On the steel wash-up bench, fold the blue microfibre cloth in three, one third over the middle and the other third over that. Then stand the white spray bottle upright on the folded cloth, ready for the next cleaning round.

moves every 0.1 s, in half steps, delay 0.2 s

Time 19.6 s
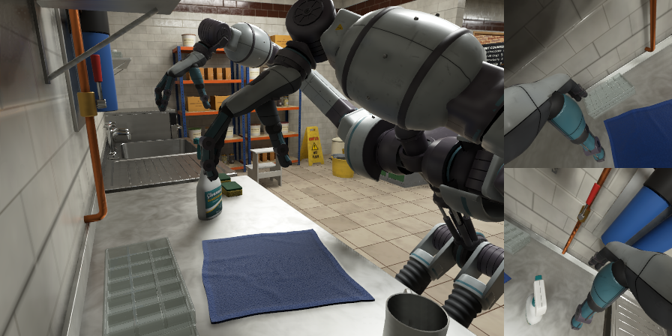C515 R447515513501600500407501463119t521486652i530630654m506630655e547482606 L500533388500600501592500538119t522514652i530370654m506370654e602526328

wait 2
R500502500 L500502500
Re501496502 Le502496499
Re499490503 Le504494498
hold
R500502500e499486503 Le505490497
Re500484504 Le508486498
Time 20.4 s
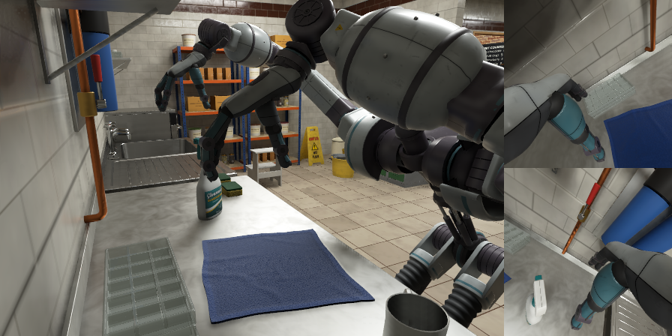C515 R447515513501600500407501463119t521486652i530630654m506630655e548482606 L500533388500600501592499539119t522514652i530370654m506370654e602526328

Re500478504 Le508482498
Re500480504 Le507486497
R500502500e500478504 L500502500e508484498
Re500476504 Le510482497
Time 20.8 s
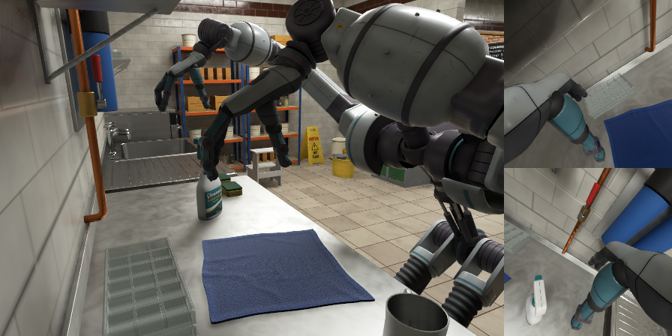C515 R447515513501600500407501463119t521486652i530630654m506630655e547478607 L500533388500600501592499538119t522514652i530370654m506370654e603523328

Re500474504 Le510480497
Re500472504 Le510478497
R500502500e498472505 Le510478497
Re498470505 L499502498e510478497
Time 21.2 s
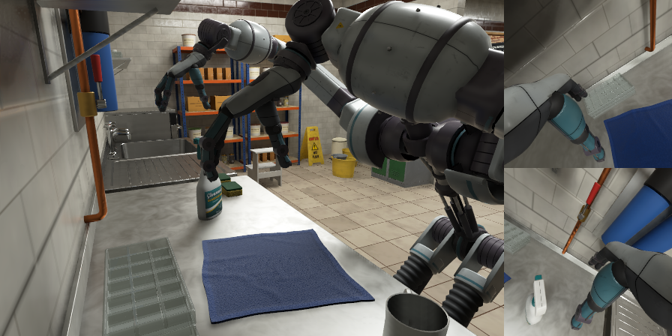C515 R447515513501600500407501463119t521486652i530630654m506630655e548473608 L500533388500600501592500538119t522514652i530370654m506370654e605519327

Re497468504 Le510476497
Re497466504 Le510476497
Re499464503 Le510472497
R500502500e499464503 Le511472499
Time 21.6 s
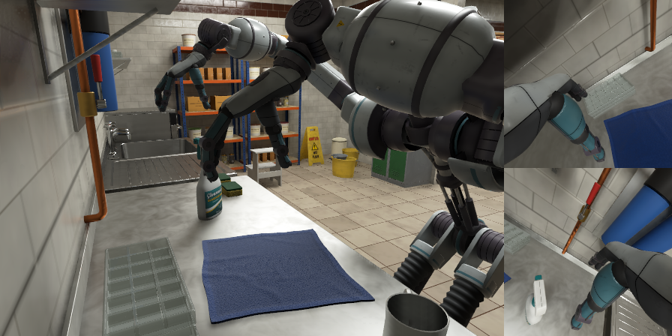C515 R447515513501600500407501463119t521486652i530630654m506630655e547467609 L500533387500600501592499539119t522514652i530370654m506370654e607514327

Re496466502 Le511474499
Re496464502 Le511472499
Re497460499 Le511470499
R499502498e497460499 L500502500e512468501
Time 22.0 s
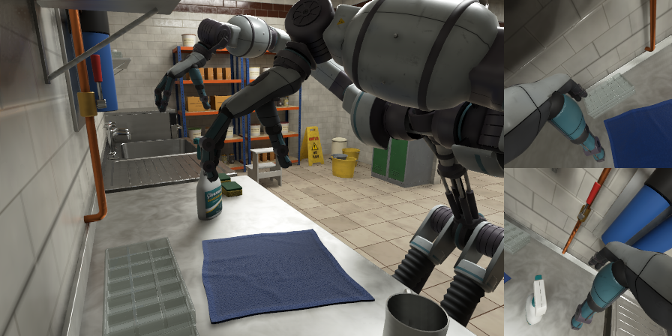C515 R447516513501600500407501463119t521486652i530630654m506630655e547460609 L500533388500600501592500538119t522514652i530370654m506370654e609509326

Re496460497 Le512468501
Re498458496 Le512468503
Re498458496 Le512468503
Re498458496 L500500500e513466505
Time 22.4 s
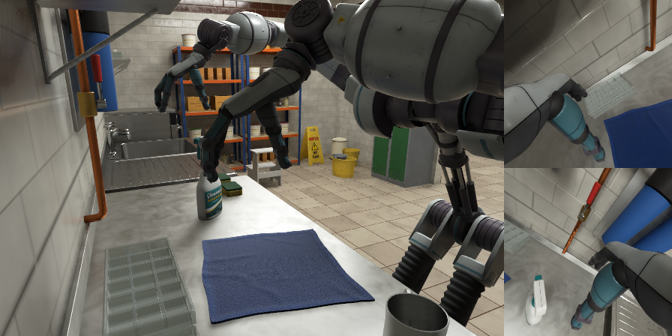C515 R447516513501600500407501463119t521486652i530630654m506630655e547452609 L500533387500600500592499539119t522514652i530370654m506370654e612502326

Re497456495 Le512464506
R500500500e498454492 Le512462507
Re499454489 Le513462509
R500500500e499454489 L500500500e513462509
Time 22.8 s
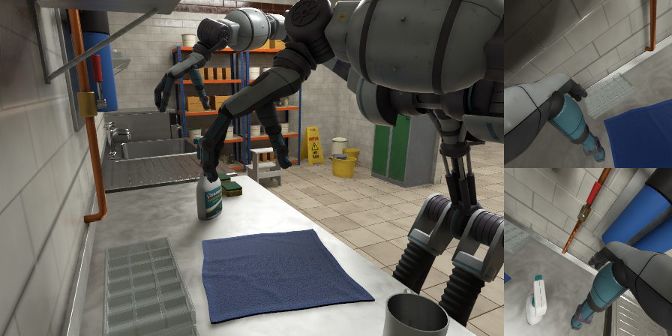C515 R447516513501600500407501463119t521486652i530630654m506630655e546443608 L500533387501600500592499539119t522514652i530370654m506370654e614495327

Re500454487 Le514460511
R500498500e501460488 L500498500e514464511
R500498500e499470489 Le511472510
Re501476493 L501500502e509478509
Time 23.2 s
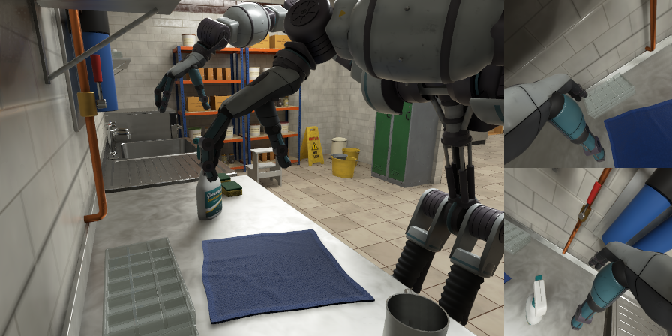C515 R447516513501600500407501463119t521486652i530630654m506630655e546433605 L499533388501600500592499539119t522514652i530370654m506370654e617487329

Re503480492 Le508482507
R500496500e504482494 Le508484507
R501496502e503488496 L500496500
R500492500e504490498 L500490500
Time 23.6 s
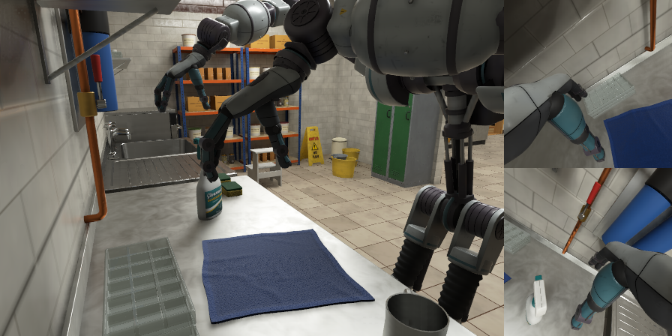C515 R447516513501600500407501463119t521486652i530630654m506630655e546428603 L499533388500600501592499539119t522514652i530370654m506370654e619482331

Re503496501
L500498500
hold
hold
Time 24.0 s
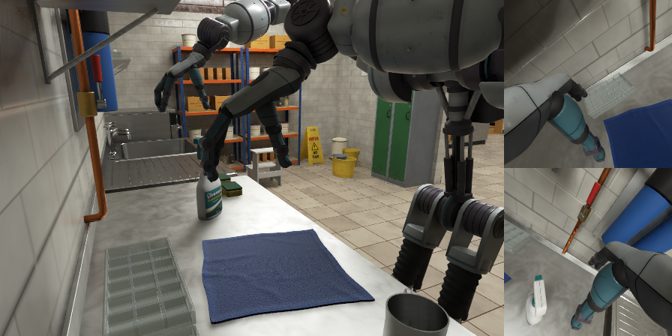C515 R447515513501600500407501463119t521486652i530630654m506630655e546426602 L500533388501600501592499539119t522514652i530370654m506370654e619480332

hold
hold
hold
R501496502
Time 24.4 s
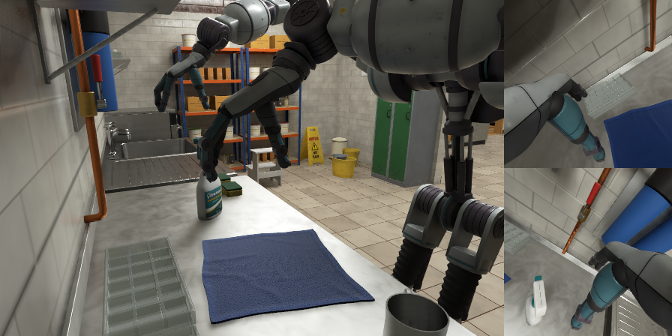C515 R447515513501600500407501463119t521486652i530630654m506630655e546426602 L499533388501600501592499539119t522514652i530370654m506370654e619480332

R501496506 L500498500
R502494513500502500500
R502492519497504499500
R505488524497506499500
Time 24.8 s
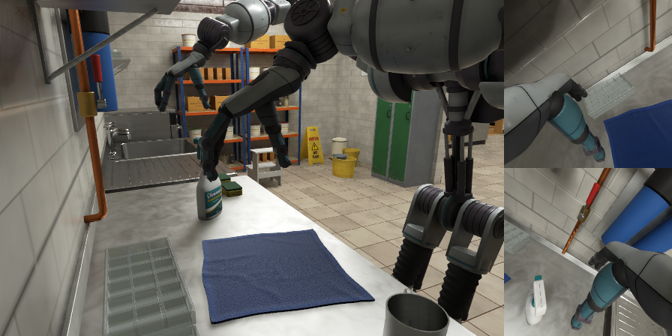C515 R447515513501600500407501463119t521486652i530630654m506630655e547426603 L499533388500600501592499539119t522514652i530370654m506370654e619480332

R506488530497508499500
R508486534497508499500
R508488539497510499500
R510486544497510499500e526504532
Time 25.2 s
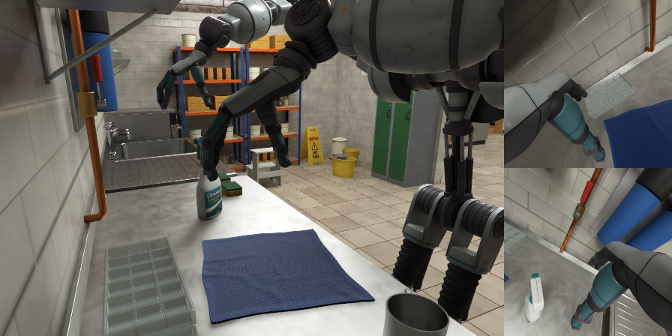C515 R448513518501600498406501466119t521486652i530630654m506630655e549427607 L500533388500600501592499539119t522514652i530370654m506370654e619480332

R514488547496512497500e530504534
R516486548494512496500e532508538
R518488551494512496500
R518488551494512496500
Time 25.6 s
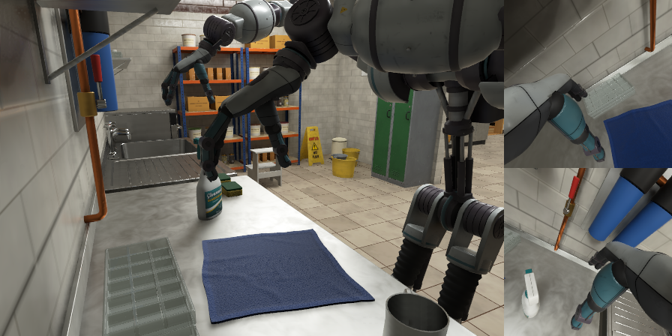C515 R450511526502600496404501473119t521486652i530630654m506630655e554428614 L500533388500600501592499539119t522514652i530370654m506370654e619480332

R523492551493514495500
R523494549493514495500
R527496547491514495500
R530500543490514494500
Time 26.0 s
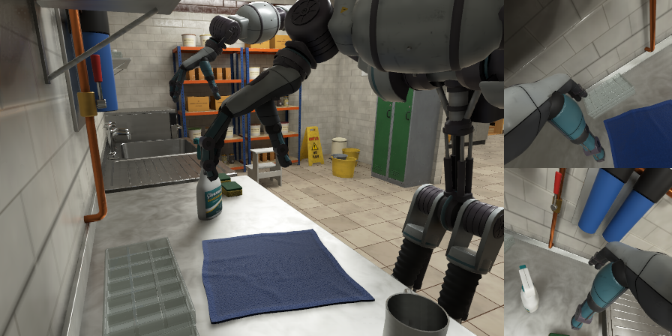C515 R454509536504599490402502482119t521486652i530630654m506630655e561432623 L500533388500600501592499539119t522514652i530370654m506370654e619480332

R531502541489514492500
R531506536489512492500
R533508531488512493500
R535510523488512493500
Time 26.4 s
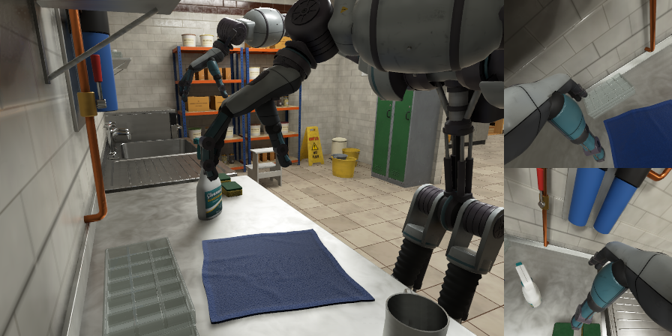C515 R460509545507598482400505492119t521486652i530630654m506630655e569439633 L500533388500600501592499539119t522514652i530370654m506370654e620480332

R536512516487510491500
R536514509487508491500
R536516501486508489500e516564528
R537516493488506488500e511564523
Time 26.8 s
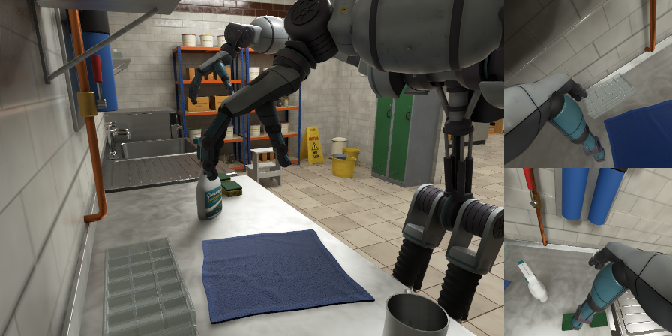C515 R467511549510596473401510499119t521486652i530630654m506630655e575451641 L500533388500600501592499539119t522514652i530370654m506370654e619480332

R535516485486504489500e508570521
R535514476487502491500e503570516
R534512470487502491500e496572511
R536514465489500490500e491568504
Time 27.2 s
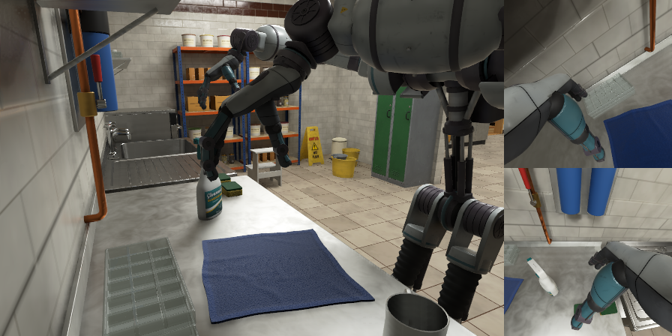C515 R474513548514592464401516503119t521486652i530630654m506630655e578465647 L500533388500600501592499539119t522514652i530370654m506370654e619481332

R535510458489498490500e487570502
R536510451489498490500e480572496
R534504446489496492500e478574491
R535502443489494492500e471572485
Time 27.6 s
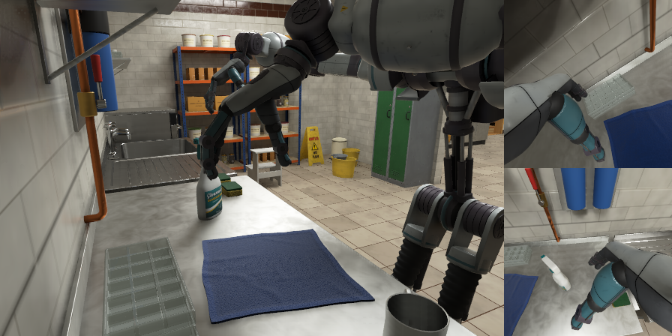C515 R482516540520587454403524501119t521486652i530630654m506630655e576479648 L500533388500600501592499539119t522514652i530370654m506370654e619480332

R533500440490494494500e470560483
R532490438491492495500e465554477
R537496438493492495500e460556473
R536496436493490495500e460550473
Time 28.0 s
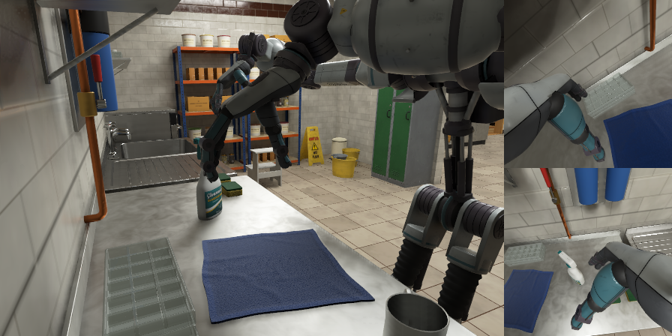C515 R489516528526582449404528496119t521486652i530630654m506630655e571492646 L499532388500600500592500539119t522514652i530370654m506370654e619480332

R534484437494490496500e462538472
R535486439496490495500e461536470
R536486441496490497500e460532468
R535486443497490499500e459526466
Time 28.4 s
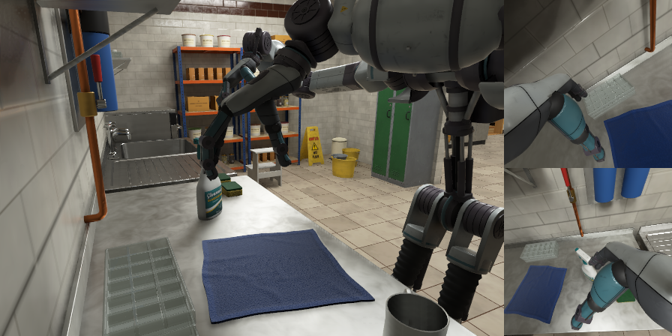C515 R497514515532579447406531489119t521486652i530630654m506630655e563502640 L499532388500600500592500539119t522514652i530370654m506370654e619480332

R534484446497492499500e459522466
R533484449497492499500e462518467
R531484454500490500500e465514468
R528482457500490500500e465510468
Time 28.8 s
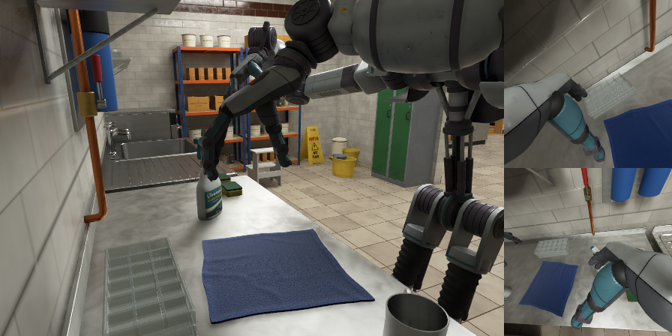C515 R504512505536577448407532483119t521486652i530630654m506630655e555508633 L500533388500600500592499539119t522514652i530370654m506370654e619480332

R530484461498492501500e470508470
R527490465500494500500e472508474
R523486469501494502500e474504475
R520488473501494502500e477502476
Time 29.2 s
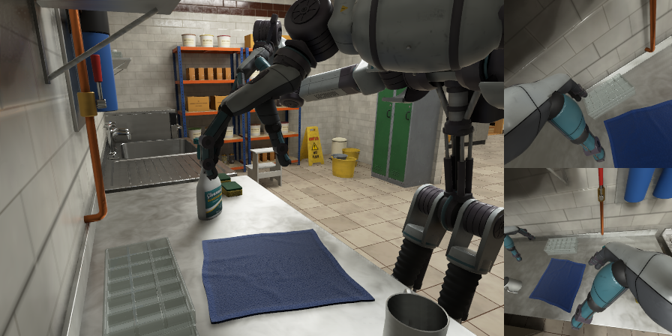C515 R510508496539577450408532477119t521486652i530630654m506630655e548511626 L500532388500600500592500539119t522514652i530370654m506370654e619480332

R520492477501494502500e481502480
R518490482e483500484
R513492485501496502500e487500486
R508496489
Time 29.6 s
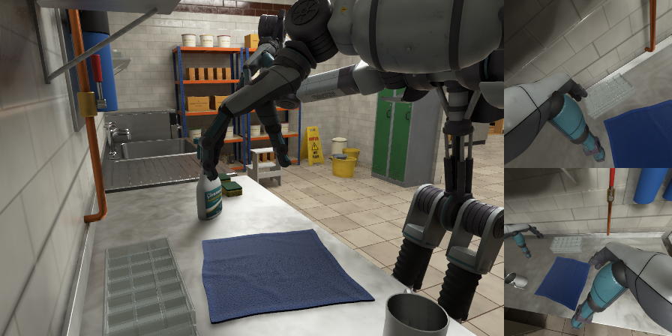C515 R516506489540578452409531473119t521486652i530630654m506630655e543511621 L500533388500600501592499539119t522514652i530370654m506370654e619480332

R505496493
R503498496
hold
R500498500
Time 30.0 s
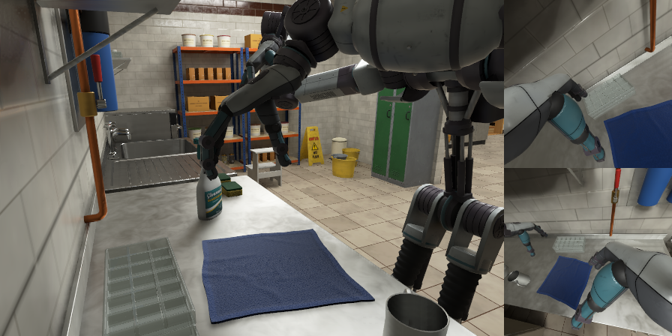C515 R518505487541579453409530472119t521486652i530630654m506630655e541511619 L500532388500600501592500539119t522514652i530370654m506370654e620480333

hold
hold
hold
hold
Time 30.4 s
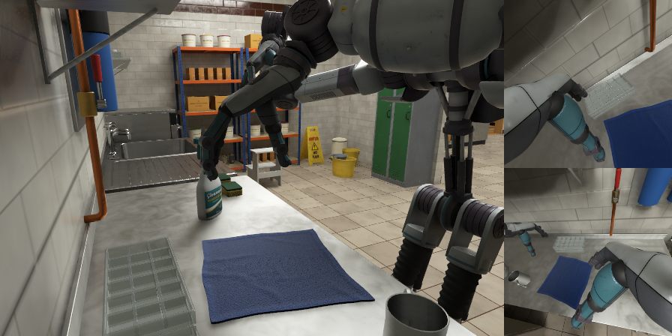C515 R518504487541579453409530471119t521486652i530630654m506630655e541511619 L500533388500600501592500539119t522514652i530370654m506370654e619480332

L499502503500502500500
L501506506500504500500e497512499
L501510511498506501500e496518500
L502512513497506499500e496524500
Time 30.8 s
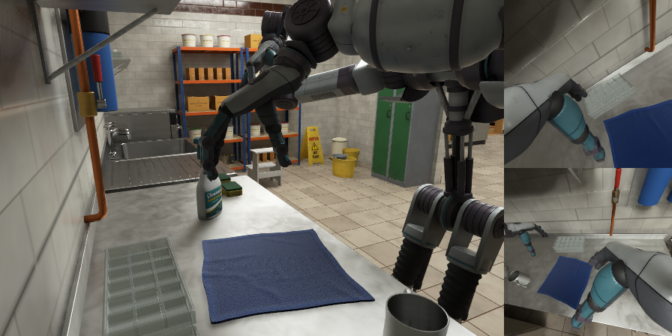C515 R518504487541579453409530471119t521486652i530630654m506630655e541511619 L500533388500600501592500538119t522514652i530370654m506370654e619480332

L501510515497508499500e495524503
L504514518497508499500e495530503
L505520520496510500500e494536501
L503518521496512502500e495540503
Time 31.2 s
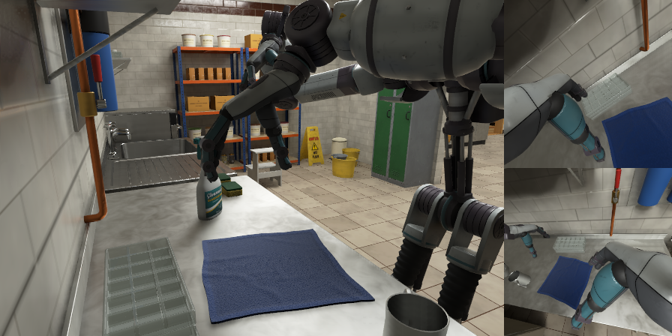C515 R518504487541579453409530471119t521486652i530630654m506630655e540511619 L500534390500600499594500534119t522514652i530370654m506370654e618484333

L504520522496512500500e495546503
L504518522496512500500e495548504
L507524523496512500500e496554506
L506524522495512503500e499558507
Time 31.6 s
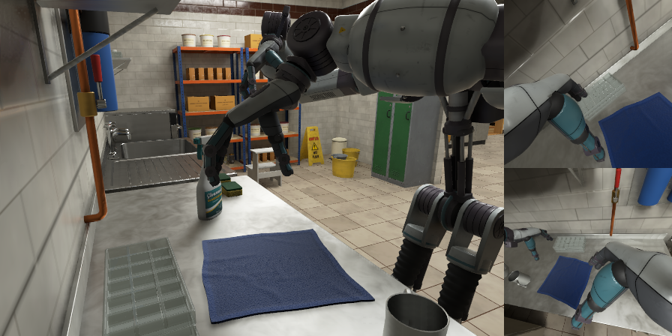C515 R518504487541579453409530471119t521486652i530630654m506630655e540511619 L500538394500600496596501526119t522514652i530370654m506370654e617492333

L508522521495512503500e501560506
L510526517495512503500e502564508
L511524514495512503500e506566508
L511520513495512503500e508566512
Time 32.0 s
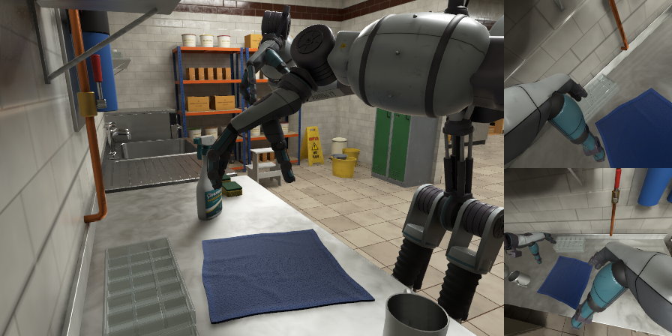C515 R518504487541579453409530471119t521486652i530630654m506630655e540511619 L502543399499600492598503518119t522514652i530370654m506370654e617504335

L513524509495512503500e511568513
L514524506495510503500e513570514
L517524503494508501500e517572516
L517522498494506501500e518570518
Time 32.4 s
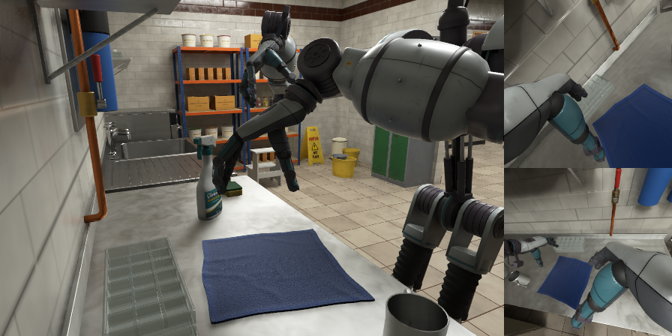C515 R518504487541579453409530471119t521486652i530630654m506630655e540511619 L504547401496599489599505509119t522514652i530370654m506370654e619517336

L519522493493506503500e524568517
L522526490493504503500e526568516
L522522485492504502500e527566518
L523522482494502501500e530564521
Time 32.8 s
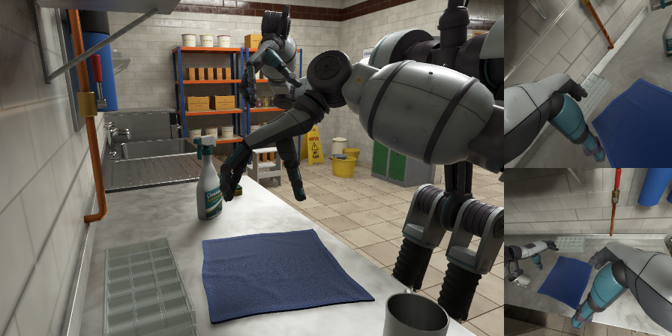C515 R518505487541579453409530471119t521486652i530630654m506630655e540511619 L508552401494599485600507503119t522514652i530370654m506370654e623532340

L524524480494502501500e533562522
L527524478492500502500e535558521
L528524475491498500500e534554519
L529522473493498499500e532550520
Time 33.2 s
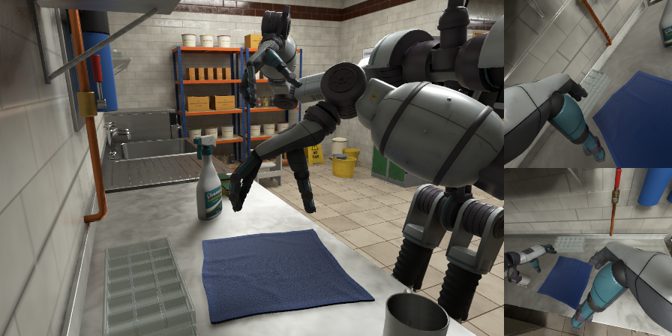C515 R518504487541579453409530471119t521486652i530630654m506630655e540511619 L512556397492598481600508501119t522514652i530370654m506370654e629545344

L528522471493498499500e534546519
L529522473492498497500e534542519
L527520474492496497500e532538520
L527518474e529534519
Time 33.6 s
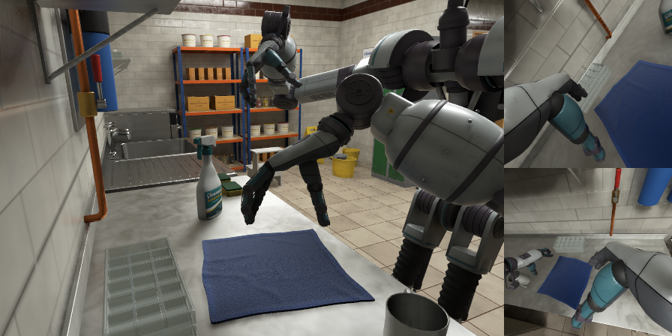C515 R518505487541578453409530471119t521486652i530630654m506630655e540511619 L518561392492597476600509501119t522514652i530370654m506370654e636556348

L526520476495496498500e530532517
L524516477495498498500e525526515
L521512479495498498500e522520514
L520514481496498497500e519518511
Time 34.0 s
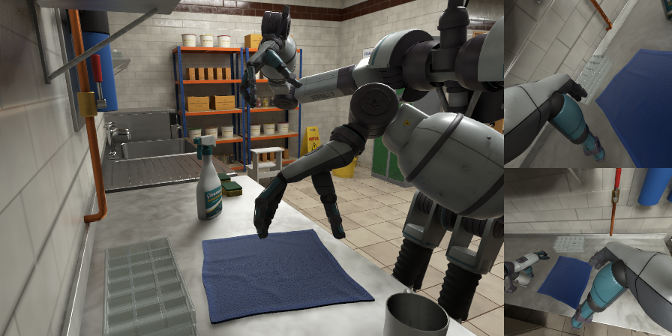C515 R518505487541578453409530471119t521486652i530630654m506630655e540511619 L523565387494596473600507503119t522514652i530370654m506370654e643563351

L517510485496498497500e513514509
L512508488496498497500e511512508
L507504492497498499500e507506505
L505502496e504504503
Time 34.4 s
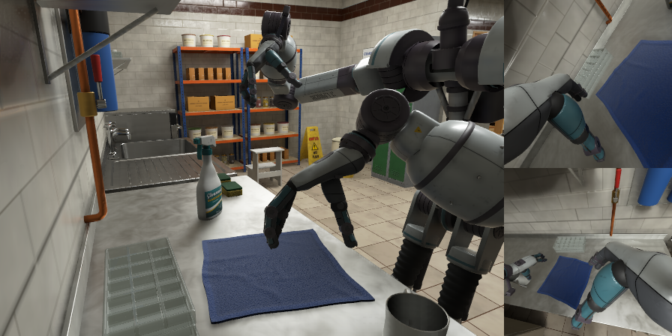C515 R518504487541579453409530471119t521486652i530630654m506630655e540511619 L528567383495595470600506504119t522514652i530370654m506370654e648567354

Le501502502
hold
hold
hold
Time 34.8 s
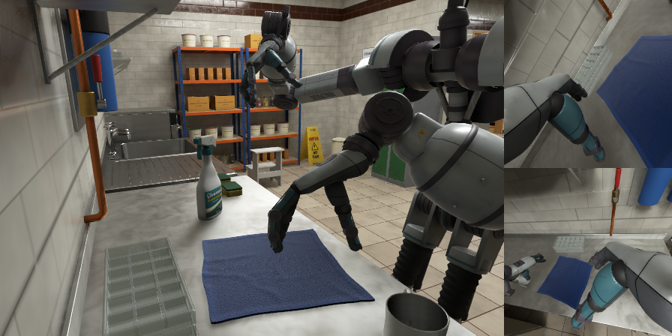C515 R518505487541578453409530471119t521486652i530630654m506630655e540511619 L529568381496595468600506505119t522514652i530370654m506370654e649568354

hold
hold
Le498514514
Le493536537
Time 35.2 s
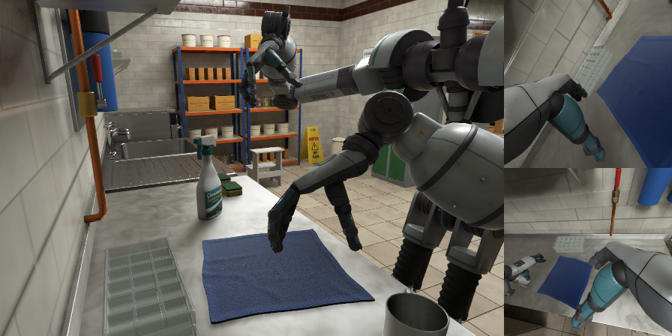C515 R518504487541579453409530471119t521486652i530630654m506630655e540511619 L529568381496595468600506505119t522514652i530370654m506370654e649568354

Le488552554
Le486554562
Le485552565
Le483548566
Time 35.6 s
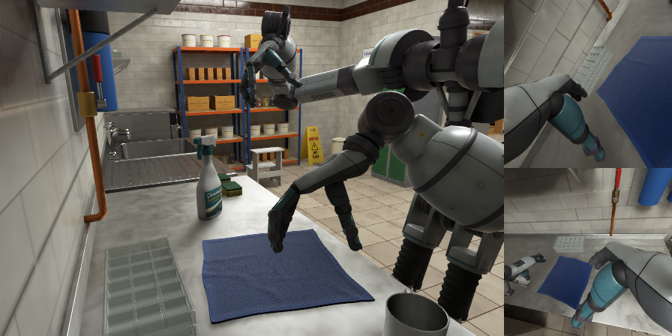C515 R518504487541579453409530471119t521486652i530630654m506630655e540511619 L529568381496595469600506505119t522514652i530370654m506370654e648574361

Le480548569
L502500499e479544572
Le477540573
L500500500497498499500e476536574
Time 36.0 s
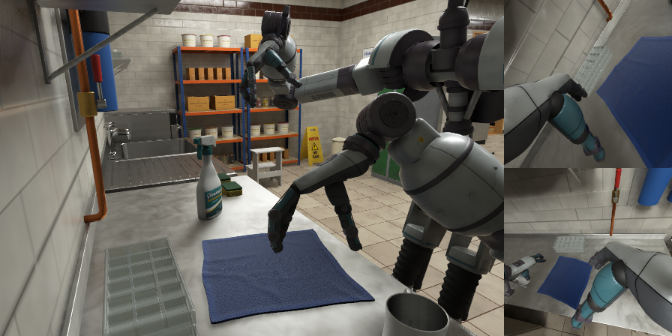C515 R518504487541579453409530471119t521486652i530630654m506630655e540511619 L529568381496595469600506504119t522514652i530370654m506370654e645584374

Le475534577
Le473530577
L500500500e479520559
Le491510527
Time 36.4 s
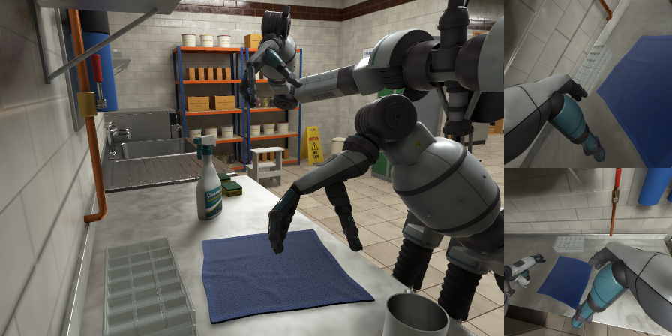C515 R518504487541579453409530471119t521486652i530630654m506630655e540511619 L529568381496595468600506505119t522514652i530370654m506370654e640592390

hold
hold
R499524489505500506500t500502501i500498501m500497500 L503506501504498500500t500498501i500502501m500503500
R496552478512500512500t500506501i500494501m500494500 L506514504509498500500t500494501i500506501m500506500
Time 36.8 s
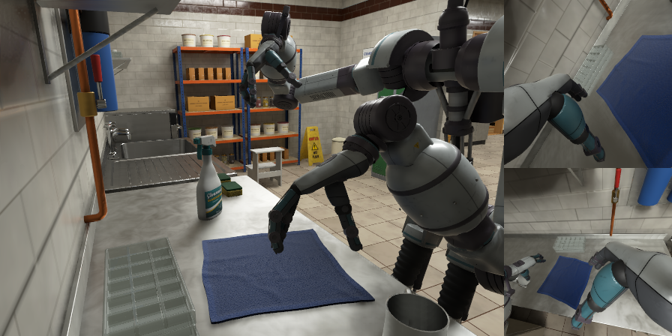C515 R518504487541578453409530471119t521486652i530630654m506630655e540511619 L529568381496595468600506505119t522514652i530370654m506370654e637595397

R494580465521500516500t500509501i500491501m500491500 L512524506513496498500t500491501i500509501m500509500
R493594459526502521500t500510501i500490500m500490500 L512526506515494499500t500490501i500510500m500510500
R493602454529502524500t500510500i500490500m500489500 L513530505517492498500t500490500i500510500m500511500
R494606456529502524500t500511500i500490500m500489500 L514530506517492498500t499489500i500510500m500511500
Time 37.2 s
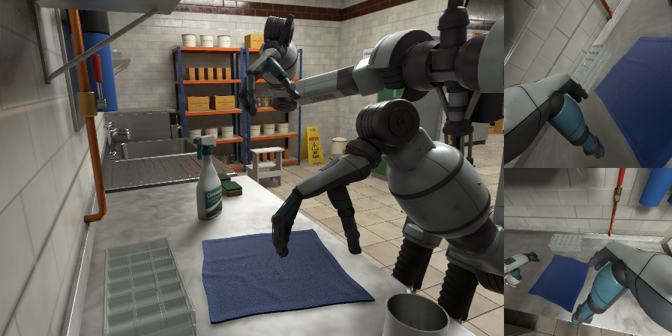C515 R517514483535584460407526474111t522492653i530623655m506624654e537514614 L531571382497596473600505507111t522508653i530377655m506376654e639596399

R494604456527500525500t500511500i500490500m500489500 L514528506517494498500t499489500i500510500m500511500
R495604458527500525500t500511500i500490500m500489500e471538430 L514528506517494498500t500489500i500510500m500511500e525506506
R500598458530502525500t500511500i500489500m500489500e471534425 L516526506515494499500t500489500i500511500m500511500e535502485
R505590460528502526500t500510500i500489500m500489500 L517522503516492501500t500490500i500511500m500511500e533504491
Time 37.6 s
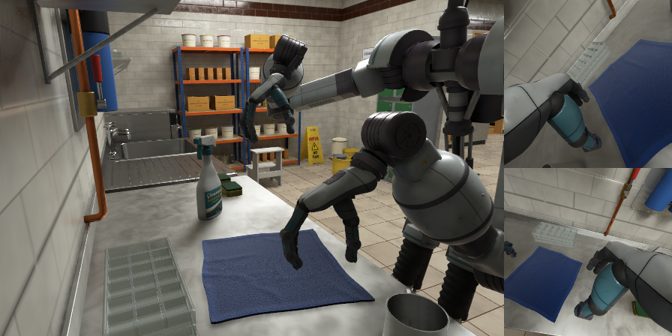C515 R515535475520595477404515478084t522506653i530610655m506611654e531522601 L533576384499599485599503512084t521494653i530390655m506390654e642599404

R515586462524502522500t500510500i500489500m500489500 L522524505518494500500t500491500i500511500m500511500
R525586468519502515500t500509500i500489500m500489500 L527524509515494499500t500491500i500511500m500511500
R535582472511500508500t500509500i500489500m500489500 L531518514508496498500t500491500i500511500m500511500
R548584475t500509500i500494500m500495500e509546467 L536518516t500491500i500506500m500505500
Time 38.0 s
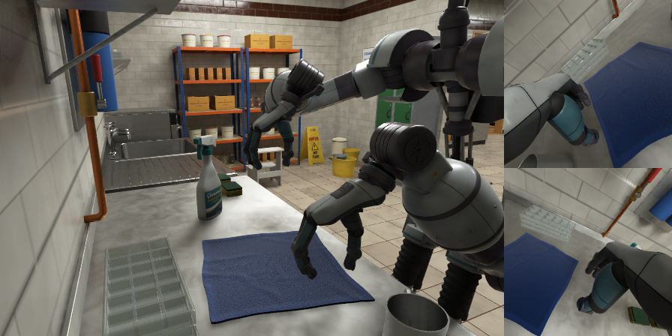C515 R515555468504600495402503481058t522518653i530596655m506597655e525530587 L537582385500600496598501517058t521482653i530404655m506403654e648600404

R558578477501500502500t500508500i500495500m500495500e513546472 L541514516t500492500i500505500m500505500
R567572477t500503500m500497500e515548471 L543512515t501494499i500506499m500503499
R572566479t500500499m500499500e517550470 L545510514t500501500i500502500m500501500
R573566480t500505499i500495499m500497499e518552469 L545510514t500499500m500501500
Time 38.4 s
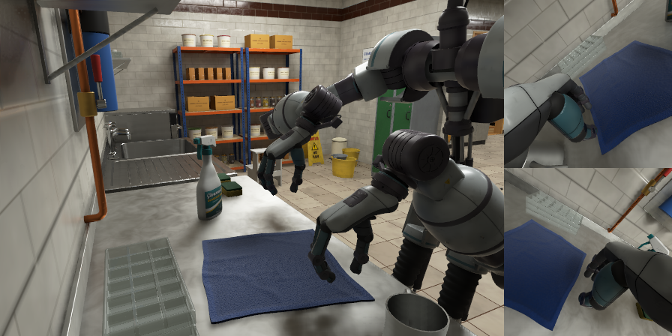C515 R524571463500600500402500481037t522529653i530586655m506587655e526540578 L544585388500600500598500519037t521471653i530414655m506413655e655602407

R561556484t500501500i500500499m500499500e516544472 L537506513t500492499i500505499m500503500
R548542488t500502500i500498500m500499500 L529504510t500499500i500499500m500501500
R526524494t500499500i500502500 L516502506t500501500
Lt500503500
